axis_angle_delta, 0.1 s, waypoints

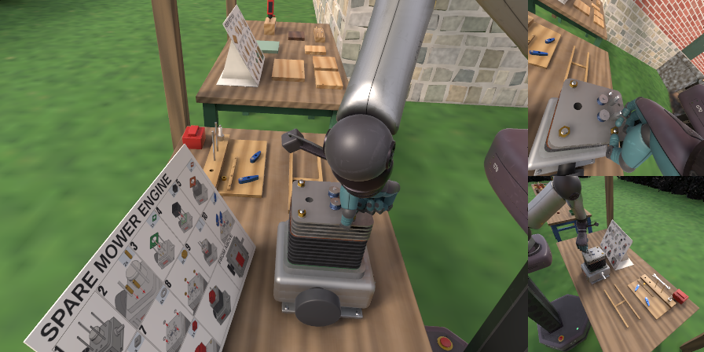R 375 2 214, 0 0 -100, -50 -86 0, 6, tips 18 31 106, 18 62 108, 7 43 74, -10 40 66, -22 39 59. Base. Camera 513 459 628, 3 -81 -59, -100 -6 3

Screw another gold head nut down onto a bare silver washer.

position: 0.0 -0.2 0.1; rotation: -0.11 -0.63 -0.77 0.8; gripper: 0.6; thumb: 0.0 0.0 0.0; index: 0.0 -0.1 -0.1; middle: 0.0 0.1 -0.1; ring: 0.0 0.0 0.0; little: 0.0 0.0 -0.1
base: 0.0 -0.1 0.0
